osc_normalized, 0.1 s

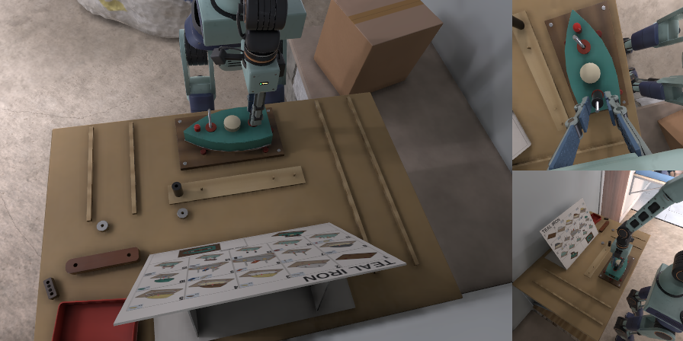R 323 -14 105, 0 1 -100, -100 0 0, 31. Base. Camera 795 -154 747, -43 16 -89, 20 98 7

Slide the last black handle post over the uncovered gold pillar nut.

[0.000, 0.000, 0.072, 0.000, 0.000, 0.000, 0.54, 0.000, 0.000, 0.000]
